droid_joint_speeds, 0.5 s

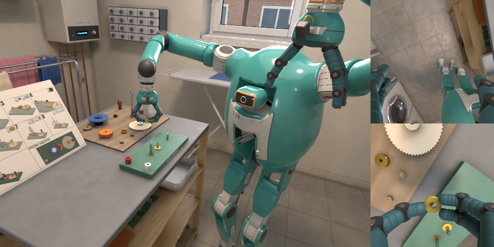R joints 82 89 -80 119 94 -74 -103, 387 -333 93, 1 0 -100, -87 49 -1, 17, tips 0 -18 129, 12 17 131, -12 16 130. L joints 116 79 -66 96 118 -115 141, 395 279 405, 0 0 -100, 0 -100 0, 126, tips 0 75 145, 12 -74 147, -12 -74 147. Torso joints 480. Base. Camera 899 482 540, -61 -67 -42, -76 65 5

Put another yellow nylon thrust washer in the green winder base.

[0.08, -0.18, -0.06, 0.43, -0.18, 0.00, 0.81, 0.98, 0.000, 0.000, 0.000, 0.000, 0.000, 0.000, 0.000, 0.000, 0.000, 0.01, 0.00, 0.00, 0.00, 0.00, 0.00, 0.01, 0.00, 0.000, 0.000, 0.000, 0.000, 0.000, 0.000, 0.000, 0.000, 0.000, -0.001, 0.000, 0.000, 0.000]
